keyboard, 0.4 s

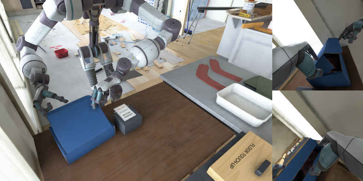R -407 616 625, 88 31 -37, -39 3 -92, 72, tips 21 -5 153, 21 121 155, 8 55 93. L -182 598 636, -25 87 -43, 43 49 76, 27, tips 21 -25 153, 22 -91 154, 9 -54 93. Base. Camera 736, 2 61 79, 100 -3 0

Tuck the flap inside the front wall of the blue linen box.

R> d9 s13 x1 L> d9 s12 index 0 1 0 B -16 0 -0.1
